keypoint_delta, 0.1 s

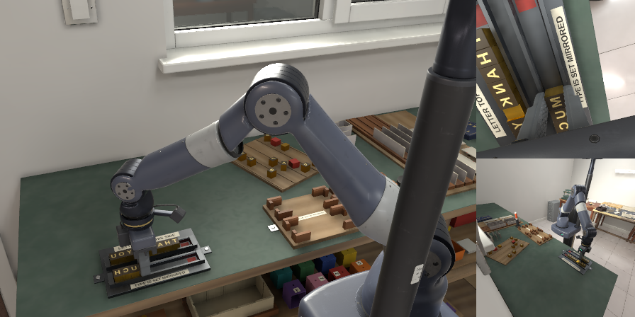R -200 695 721, 0 100 0, 38 0 -93, 23. Base. Camera 728, 1 50 86, 100 -1 0

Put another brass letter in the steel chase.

R498502500509500478492499521 B500500500
